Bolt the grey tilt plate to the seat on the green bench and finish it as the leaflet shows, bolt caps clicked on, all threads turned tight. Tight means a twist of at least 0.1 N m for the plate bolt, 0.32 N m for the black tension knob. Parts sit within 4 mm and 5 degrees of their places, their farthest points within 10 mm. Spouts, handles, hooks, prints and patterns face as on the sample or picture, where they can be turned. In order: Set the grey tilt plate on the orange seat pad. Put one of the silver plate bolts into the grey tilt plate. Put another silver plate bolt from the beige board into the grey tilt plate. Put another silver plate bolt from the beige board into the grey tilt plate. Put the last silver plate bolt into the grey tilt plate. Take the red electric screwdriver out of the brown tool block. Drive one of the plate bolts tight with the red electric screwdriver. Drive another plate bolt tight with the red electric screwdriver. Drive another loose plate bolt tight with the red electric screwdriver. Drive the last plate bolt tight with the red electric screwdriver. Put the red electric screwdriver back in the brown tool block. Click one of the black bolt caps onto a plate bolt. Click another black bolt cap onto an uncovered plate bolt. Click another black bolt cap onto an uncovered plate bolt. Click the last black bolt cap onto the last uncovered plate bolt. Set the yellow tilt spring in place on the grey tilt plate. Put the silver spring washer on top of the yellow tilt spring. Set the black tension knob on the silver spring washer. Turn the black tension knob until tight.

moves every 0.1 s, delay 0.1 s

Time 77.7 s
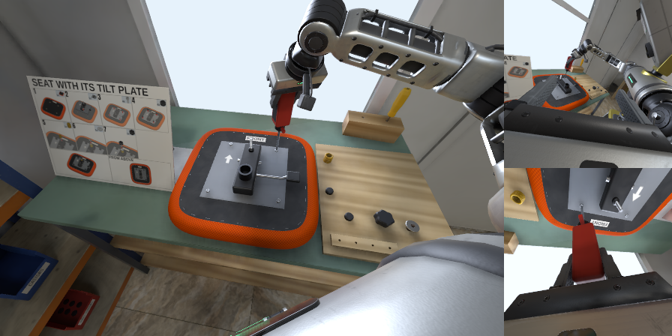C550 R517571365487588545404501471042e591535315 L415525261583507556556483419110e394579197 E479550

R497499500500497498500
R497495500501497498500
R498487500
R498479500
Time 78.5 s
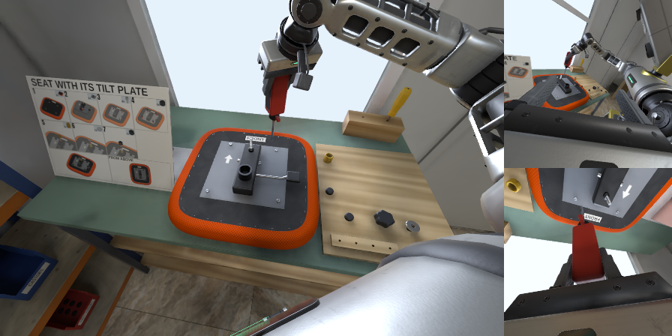C550 R510561365485589544407502463042e586532318 L415525261583507556556483419110e394579196 E479550

R454494508500494501500e463495516
R454498508500493501500
R457503507500494501500
R461505506501494501500
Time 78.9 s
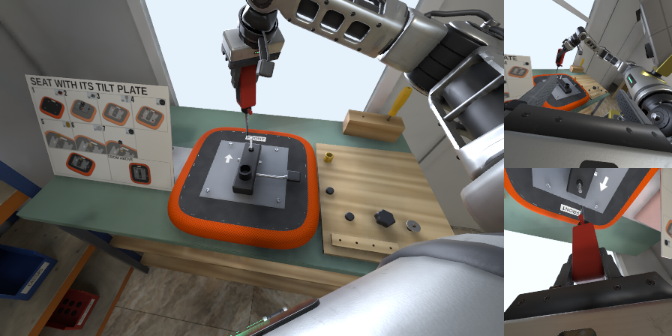C550 R490559369480589542411501455042e570529325 L415524261583507556556482419110e394579196 E479550

R472508504501495501500
R483510503500496501500
R493508501
R498505500
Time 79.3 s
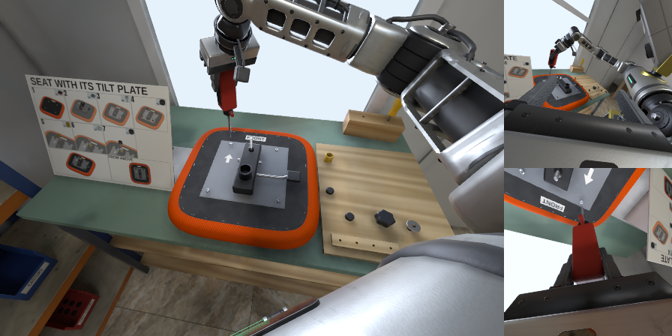C550 R479563370476588540414500449042e560531327 L415524261583507556556483419110e394579196 E479550

hold
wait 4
R501499500
hold
R501499499
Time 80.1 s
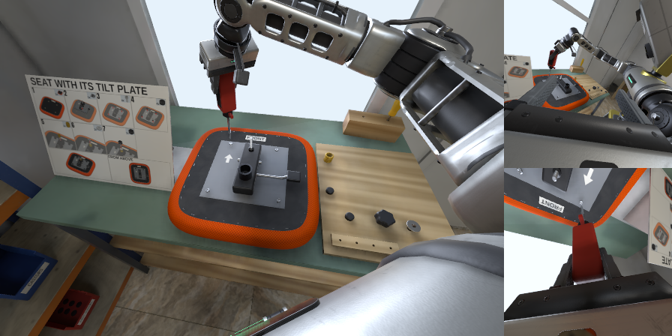C550 R479564371476588540414500449042e559532327 L415524261583507555556482419110e394579196 E479550

hold
hold
R500504500
R500510500
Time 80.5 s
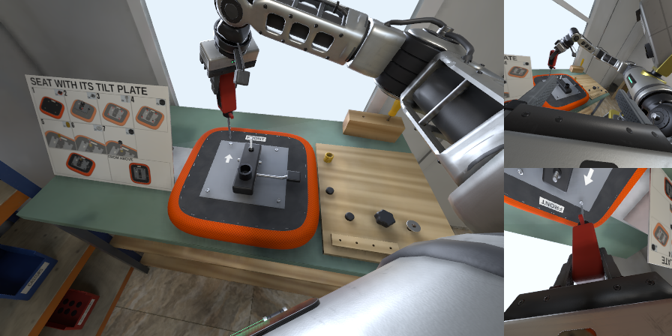C550 R480564370476588540414500449042e560532327 L415524261583507555556482419110e394579196 E479550

R500510500
R500507500
R500505499
R501504499
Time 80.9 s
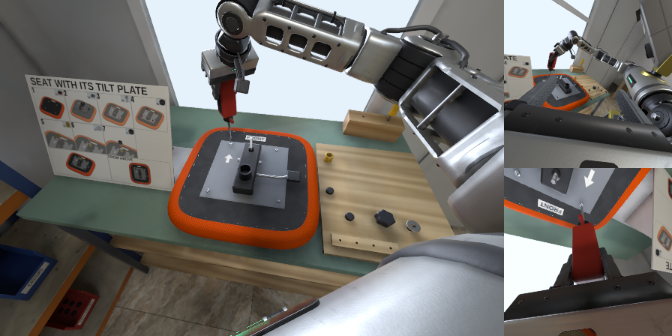C550 R479568370476588540414500449042e560534327 L415524261583507555556482419110e394579196 E479550

R501502500
hold
hold
R500505500
R500508500
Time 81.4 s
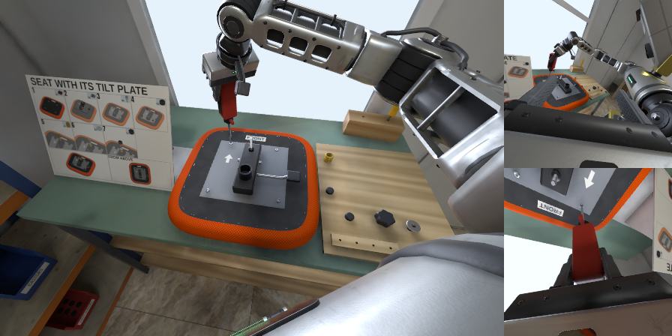C550 R480569370476588540414500449042e560535327 L415524261583507555556483419110e394579196 E479550

R500509500
hold
R500510501
hold
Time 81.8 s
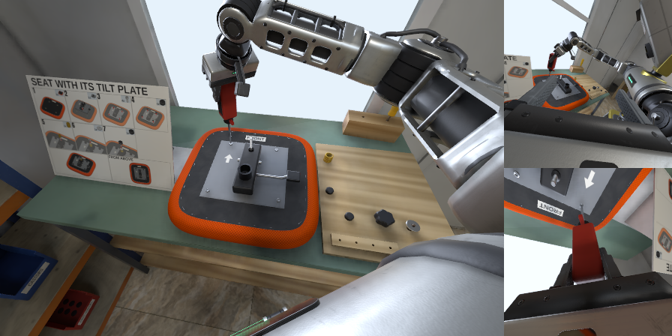C550 R480569370476588541414500449042e560535327 L415524261583507556556483419110e394579197 E479550

hold
hold
hold
R500510501
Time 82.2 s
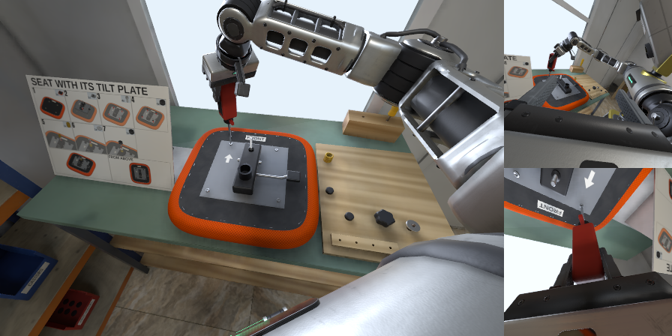C550 R480569370476588541414500449042e560535327 L415524261583507555556483419110e394579197 E479550

hold
hold
hold
hold
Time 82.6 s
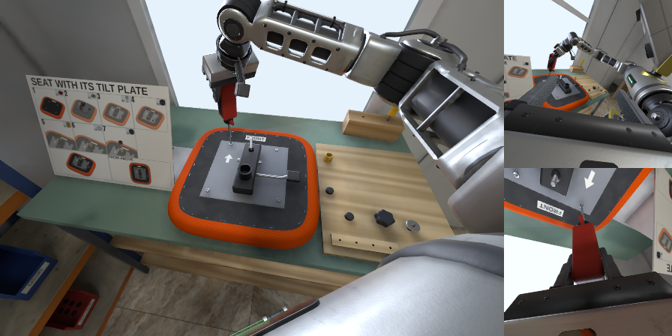C550 R480570371476588541414500449042e560535327 L415524261583507555556483419110e394579197 E479550

hold
R500509501
R500509501
R500509501
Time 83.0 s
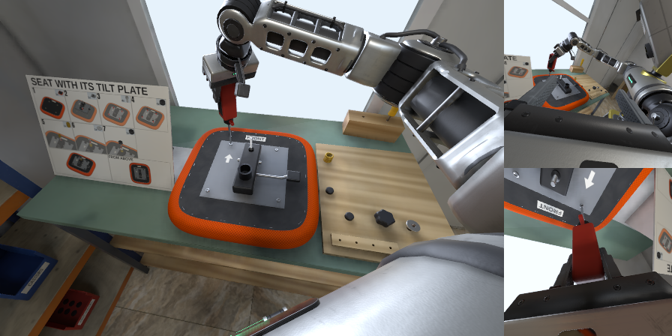C550 R480570371476588540414500449042e560535327 L415524261583507555556483419110e394579197 E479550

hold
R500509501
R500509501
R500509501
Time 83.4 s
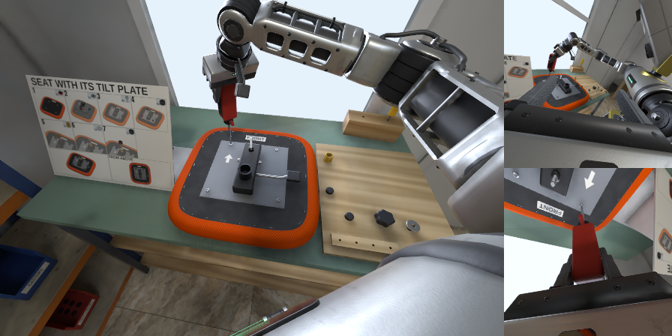C550 R479570371476588540414500449042e560535327 L415524261583507555556483419110e394579197 E479550

hold
R500509501
hold
R500509501
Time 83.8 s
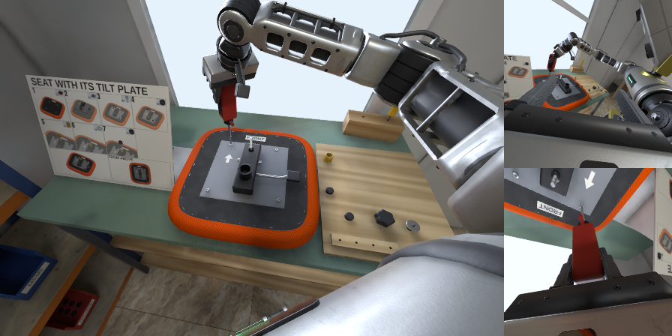C550 R479570371476588540414500449042e560535327 L415524261583507556556483419110e394579197 E479550

hold
R500509501
hold
R500509501500500500500
